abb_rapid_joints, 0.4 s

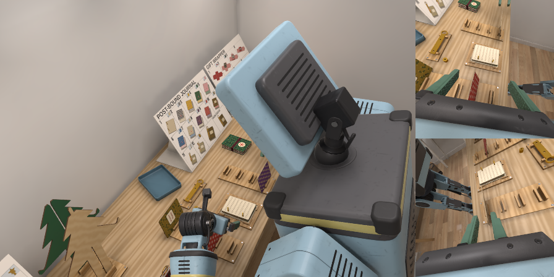R joints 15 66 -2 100 111 -91 -74, 337 -385 116, -15 70 -70, 98 -1 -21, 27. L joints 52 27 -51 119 -114 74 -23, 366 -15 130, 0 -70 -71, -100 0 1, 110. Torso joints 472. Base. Camera 21 598 1056, 40 -66 -64, -89 -46 -7
T_ROB_R: MoveAbsJ [14.6,66.3,-1.7,100.4,111.2,-91.1,-74.1], vmax, fine, tool0;
T_ROB_R: g_MoveTo 27.1;
T_ROB_L: MoveAbsJ [52.1,27.2,-51.2,119.5,-114.1,73.6,-23.0], vmax, fine, tool0;
T_ROB_L: g_MoveTo 110.0;
Set_torso [472.4];
Set_base [0.0,0.0,0.0];

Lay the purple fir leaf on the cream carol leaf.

T_ROB_R: MoveAbsJ [13.7,65.1,-2.4,100.3,109.7,-90.0,-74.7], vmax, fine, tool0;
Set_base [0.1,-0.1,0.0];
